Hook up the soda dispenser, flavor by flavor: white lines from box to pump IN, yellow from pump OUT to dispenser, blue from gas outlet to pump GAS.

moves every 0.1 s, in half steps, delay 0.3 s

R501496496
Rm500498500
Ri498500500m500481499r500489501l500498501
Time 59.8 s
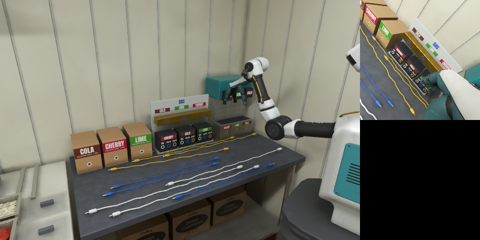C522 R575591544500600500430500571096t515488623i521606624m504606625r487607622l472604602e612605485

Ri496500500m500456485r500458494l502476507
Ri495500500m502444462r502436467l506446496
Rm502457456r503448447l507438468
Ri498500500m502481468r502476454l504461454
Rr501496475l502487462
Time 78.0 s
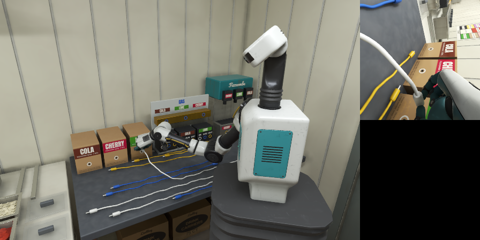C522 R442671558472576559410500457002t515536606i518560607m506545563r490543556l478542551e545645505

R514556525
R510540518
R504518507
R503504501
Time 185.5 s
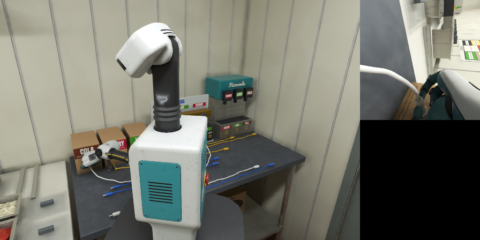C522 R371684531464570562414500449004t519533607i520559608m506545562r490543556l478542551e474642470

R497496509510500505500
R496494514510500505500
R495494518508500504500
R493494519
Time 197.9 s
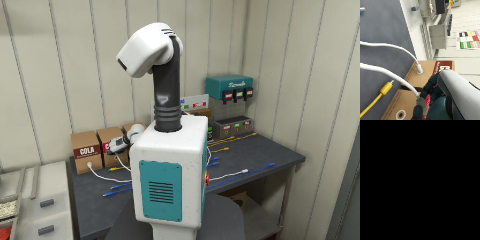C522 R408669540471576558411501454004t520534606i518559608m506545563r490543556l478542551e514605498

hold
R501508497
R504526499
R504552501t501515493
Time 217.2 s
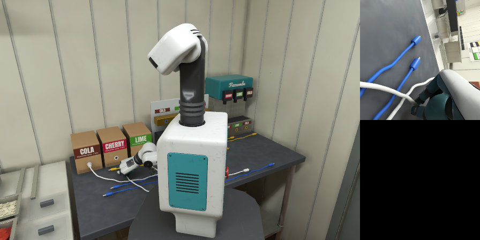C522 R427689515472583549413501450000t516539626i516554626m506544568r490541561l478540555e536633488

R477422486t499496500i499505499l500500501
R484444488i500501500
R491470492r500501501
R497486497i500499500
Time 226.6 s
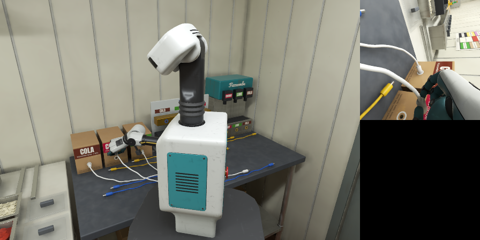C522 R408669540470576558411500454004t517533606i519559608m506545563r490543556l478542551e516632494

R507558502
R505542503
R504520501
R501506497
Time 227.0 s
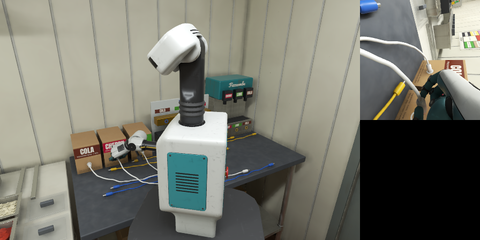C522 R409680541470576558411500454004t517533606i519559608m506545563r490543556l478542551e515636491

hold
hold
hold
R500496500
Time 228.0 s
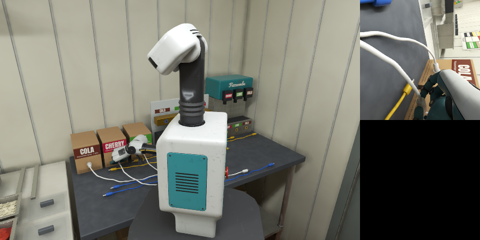C522 R409684542469575558412500453004t517533606i519559608m506545563r490543556l478542551e514638488

R495496506503500501500
R495496506
R496494508503500501500
R498496507
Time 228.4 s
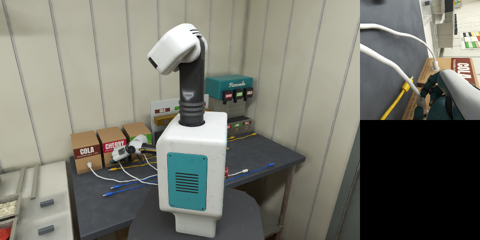C522 R408684544468574560412500453004t517533606i519559608m506545563r490543556l478542551e513638488

R498496507
R495496506t502507497
R495498506
R495500506
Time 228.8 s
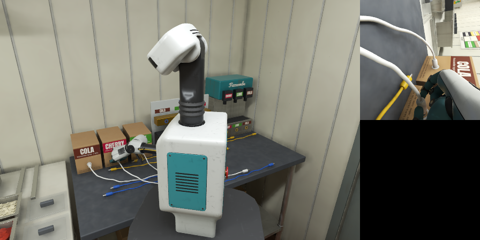C522 R407684546468573561412500453004t517533606i519559608m506545563r490543556l478542551e511638488

R496498508
R496496508
R497496509t501509496i501490495
R497496509t500511495i501489494
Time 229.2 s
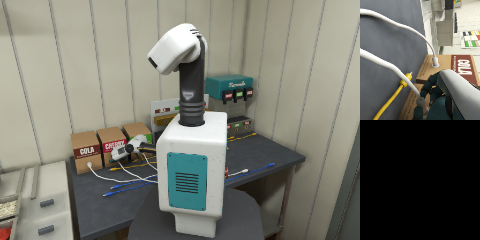C522 R407684547468573561412500453004t518533606i519559608m506545563r490543556l478542551e509638488

R501498497t501513494i502487493
Rt501514493i503486492
R505496494t501514493i502485492
hold
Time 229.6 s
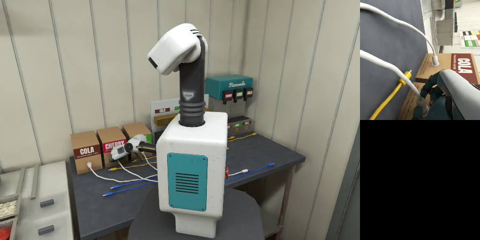C522 R406684549468573560412500453004t519533606i518559608m506545563r490543556l478542551e507638488

hold
hold
Rt502515493i500485490
hold
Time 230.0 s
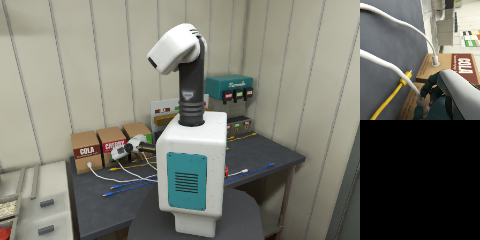C522 R406684549468573561412500453004t518534606i520559609m506545563r490543556l478542551e508638488

R501496497503500501500t502510495i499488493m500500499r500501499
R499496503508500504500t502507497i499491495
R497494509513500507500t503508497
R498494513515500508500t502510496i502489494
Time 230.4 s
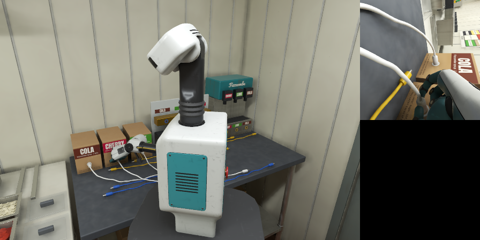C522 R406685549468573561412500453003t517534606i521559609m506545563r490543556l478542551e508638488

R497494516514500506500t502512494i503487492m500500501
R495494518t501514493i503486491
R495492516505500503500t500515493i503484490
R496494514t500516493i501482489
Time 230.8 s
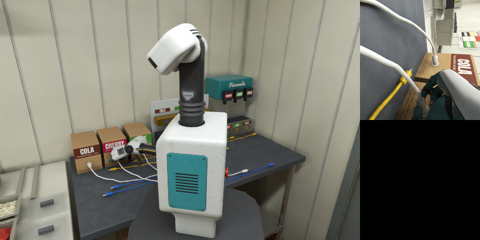C522 R405684549465568565412500453004t519533606i518559609m507545562r490543555l478542550e508639487

hold
Rt500515494i503482489
hold
hold
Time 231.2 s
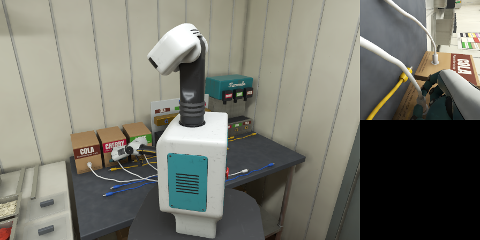C522 R405685550464565567412500453003t520535605i519560608m506545563r490543555l478542550e508640487

hold
R501492502
R503492497t500511496i503485492
Rt500504499i501495498
Rt500499500i500501500
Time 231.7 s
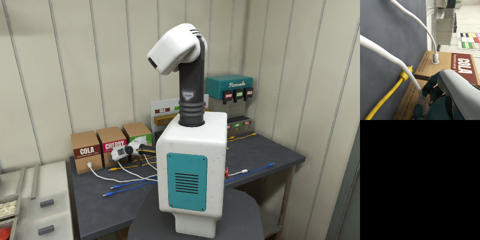C522 R405685551464565567412500452003t520535605i518560609m506545563r490543555l478542550e507640487

Rt501497500i500503499
Rt500495500i499505499
Rt499494500i499505498m500499505r500498504l500498504
Rt498496501m500499506r500496505l501497504
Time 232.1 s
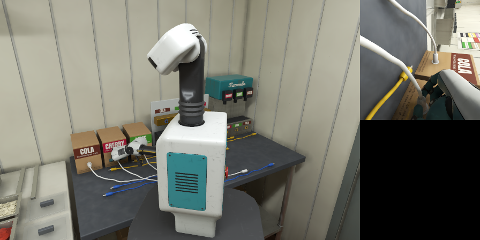C522 R405684551464565567412500453004t520534606i518561609m506545563r490543555l478542550e508640487

Ri500501500m500500506r500499505l500499504
R501492496m500500506r500499503l500500502
R505478488500502500500t499500500i500499500m500500505l500500502
R512462479500506500500m500499504r500500502
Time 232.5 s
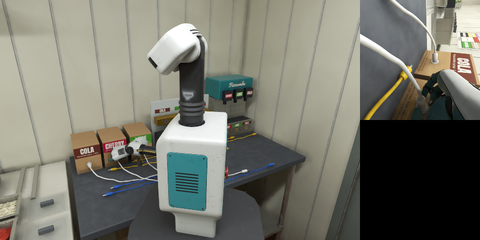C522 R405684551464564567412500453012t519528606i517567608m506544567r490541558l478540553e508640487

R521450472500512500500r500500502l500500502
R528450468500518500500r500500502
R535460466500522500500m500500501r500500502l500500502
R543470465500526500500r500500502
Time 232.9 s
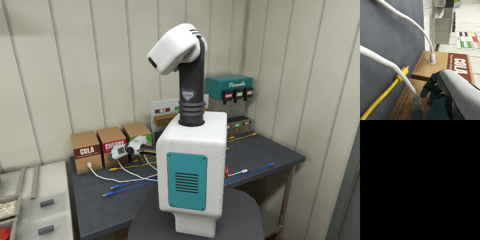C522 R406681550465565568411500454012t518528606i517566608m506544573r490541562l478540556e511639487

R553482462498532501500r500500502
R557488461498536501500l501500501
R559492460498540501500r500500501
R557494461498542501500
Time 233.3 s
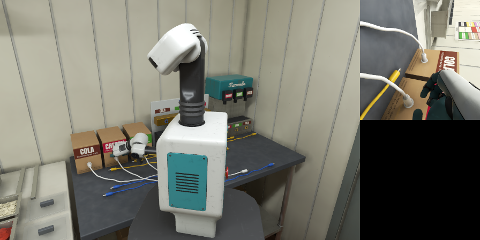C522 R413673543475565572406500467012t518528606i517566608m507543574r490541564l478540558e521638488

R555496462500542500500l500499501
R553496462500542500500
R552498465498542501500
R552498465498544501500
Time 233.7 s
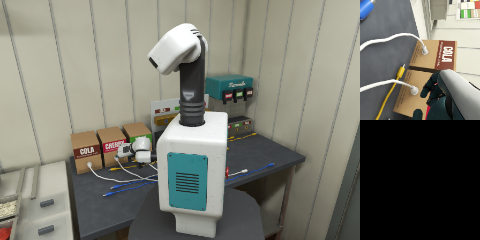C522 R425672536494566575400499493012t518528606i517566608m507543574r490541566l479540559e529639485

R550498465497544499500
R550498465497542499500
R550498467499542498500
R552500467499542498500
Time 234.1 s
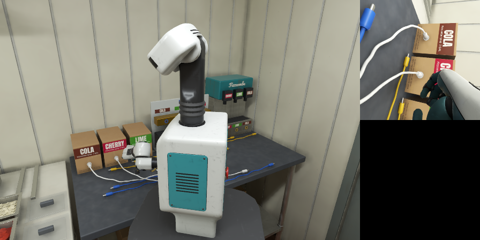C522 R437672529514567573402498521012t518528606i517566608m507543574r490541566l478539560e531645477

R552500465497542499500
R556500463497542499500
R559498462497542499500
R563498461499542498500
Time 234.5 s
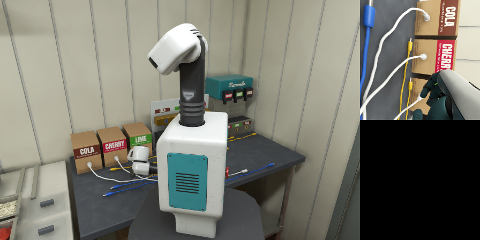C522 R448671523534567566412498548012t518528606i517566608m507543574r490541566l478539560e529652468

R568498457499542498500
R572500456498540501500
R563500461498530501500
R549498470499522498500
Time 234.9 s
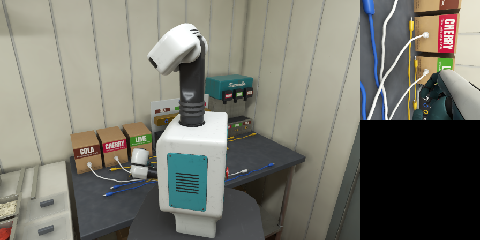C522 R460672516551568552429499571012t518528606i517566608m507543574r490541566l478539560e529655460

R528498483
hold
R499498498
hold
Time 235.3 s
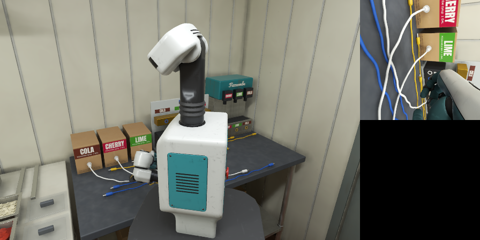C522 R474672508560569540446499584012t518528606i517566608m507543574r490541566l478539560e533656455

hold
hold
hold
R497500497
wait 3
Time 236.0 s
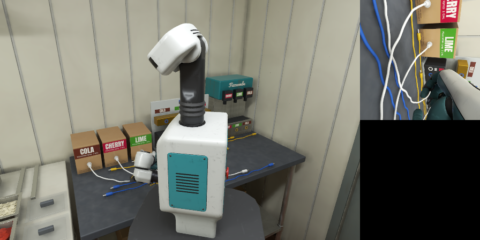C522 R475672507562569539448499585012t518528606i517566608m507543574r490541566l478539560e533656455

B499499500
B495498499
B490495498
B485492497
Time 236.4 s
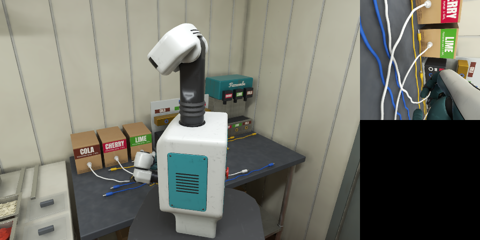C522 R475672507562569539447499585012t518528606i517566608m507543574r490541566l478539560e533656454

B480489496
B475487494
B471485493
B467483493
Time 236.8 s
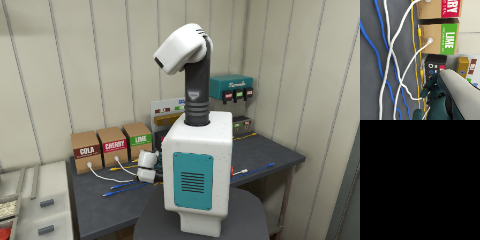C522 R480672509562568538448499585012t518528606i517566608m507543574r490541566l478539560e538656456

B463480492
B460479491
B458478491
B455476490
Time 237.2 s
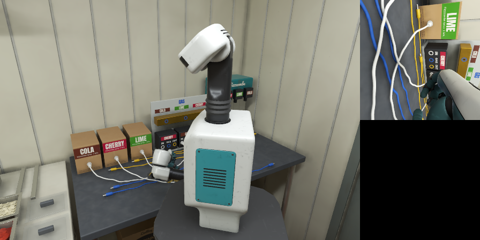C522 R497672513563568537450499586012t518528606i517566608m507543574r490541566l478539560e552656459

B454476490
B454476490
B452475489
B452475489
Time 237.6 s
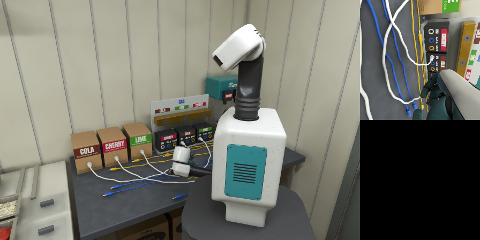C522 R522672520564569535452499588012t518528606i517566608m507543574r490541566l478539560e575656463

B454476490
B455476490
B458478491
B460479491
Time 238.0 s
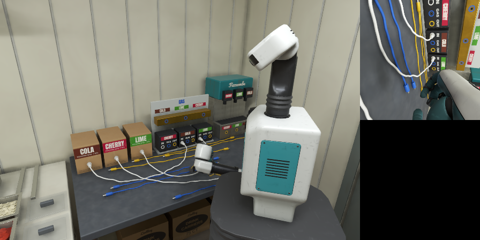C522 R549672525565569533455499589012t518528606i517566608m507543574r490541566l478539560e599656467

B463480492
B466482493
B470485493
B475487494
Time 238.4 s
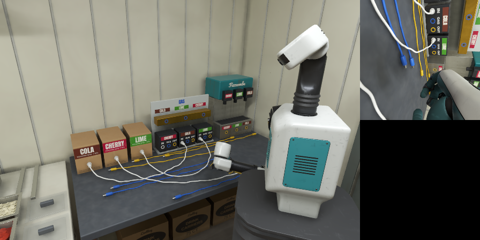C522 R573672530566569531458499591012t518528606i517566608m507543574r490541566l478539560e622656470

B479489495
B484492497
B489494498
hold
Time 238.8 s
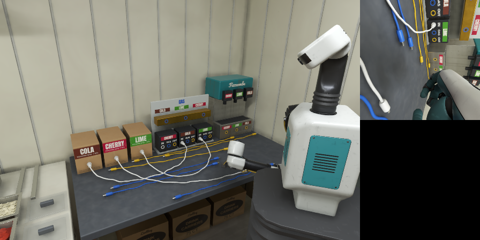C522 R589672532566569530459499591012t518528606i517566608m507543574r490541566l478539560e638656472

hold
hold
hold
hold
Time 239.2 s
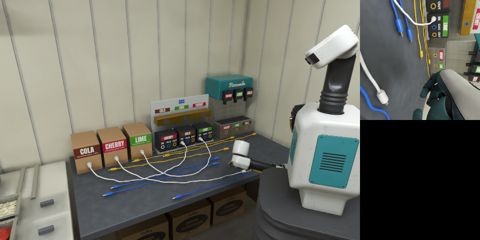C522 R594672533566569530460499592012t518528606i517566608m507543574r490541566l478539560e644657472

hold
hold
hold
hold
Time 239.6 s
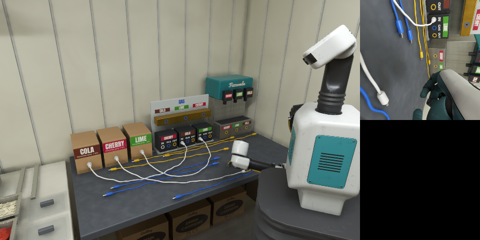C522 R593672533566569530460499592012t518528606i517566608m507543574r490541566l478539560e644656472

R499512498
R502526499500502500500
R504542501498504501500
R504550501498506501500
R504548499
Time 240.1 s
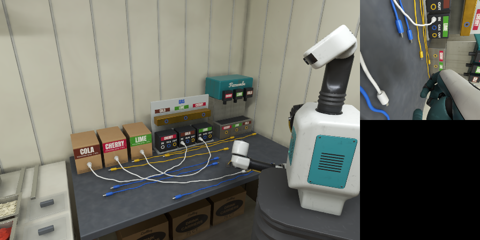C522 R593673533566569530460499592012t518528606i517566608m507543574r490541566l478539560e644656472

R502534499
R499516498
R499506498
hold
